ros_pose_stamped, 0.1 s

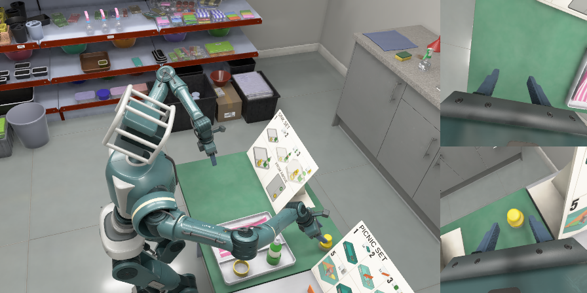R 676 -325 99, 63 -14 -77, -23 -97 -1, 62. L 364 161 153, 21 -1 -98, 1 -100 1, 60. Base. Camera -42 -1071 1390, 25 70 -67, 95 -31 3
right_pose: {position: {x: 0.6760, y: -0.3254, z: 0.0994}, orientation: {x: 0.933, y: -0.111, z: 0.341, w: 0.034}}
right_gripper: {position: 0.0625}
left_pose: {position: {x: 0.3640, y: 0.1611, z: 0.1527}, orientation: {x: 0.994, y: 0.004, z: 0.107, w: 0.006}}
left_gripper: {position: 0.0602}
base: {forward: 0.0000, left: 0.0000, turn_left: 0.000}

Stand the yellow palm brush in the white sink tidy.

right_pose: {position: {x: 0.6854, y: -0.3274, z: 0.0869}, orientation: {x: 0.933, y: -0.111, z: 0.341, w: 0.034}}
left_pose: {position: {x: 0.3638, y: 0.1610, z: 0.1527}, orientation: {x: 0.994, y: 0.005, z: 0.106, w: 0.006}}
base: {forward: -0.0001, left: 0.0001, turn_left: 0.000}
